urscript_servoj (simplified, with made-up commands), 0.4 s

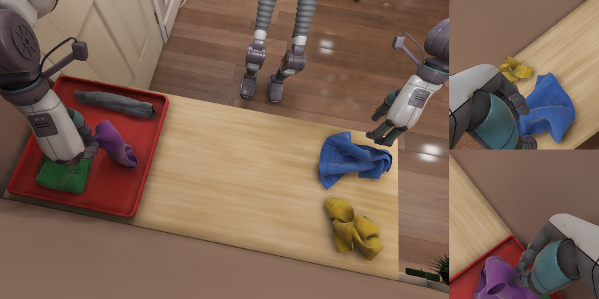R joints 135 58 -104 75 96 -67 -3, 842 -489 229, -21 -11 -97, 93 29 -23, 0, tips 21 52 153, 29 69 154, 3 61 154. L joints 141 64 -124 129 53 -55 68, 645 234 118, 0 1 -100, -99 17 0, 38, tips 21 -29 153, 30 -87 154, 6 -87 155. Torso joints 400. Base. Camera 980 -177 765, -29 -1 -96, -14 99 3
right: servoj([2.3482, 1.0201, -1.8127, 1.3061, 1.6782, -1.1701, -0.0487])
right: rq_move(255)
right: set_thumb([0.021, 0.052, 0.153])
right: set_index([0.029, 0.069, 0.154])
right: set_middle([0.003, 0.061, 0.154])
left: servoj([2.4686, 1.1220, -2.1572, 2.2469, 0.9203, -0.9532, 1.1913])
left: rq_move(174)
left: set_thumb([0.021, -0.029, 0.153])
left: set_index([0.030, -0.087, 0.154])
left: set_middle([0.006, -0.087, 0.155])
set_torso([0.400])
set_base([0.000, 0.000, 0.0000])

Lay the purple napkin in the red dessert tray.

right: servoj([2.3003, 0.9749, -1.8027, 1.2190, 1.6867, -1.0896, -0.0741])
right: set_thumb([0.026, 0.086, 0.137])
right: set_index([0.029, 0.048, 0.144])
right: set_middle([0.007, 0.050, 0.148])
left: servoj([2.4690, 1.1228, -2.1570, 2.2475, 0.9208, -0.9528, 1.1911])
left: set_index([0.030, -0.087, 0.155])
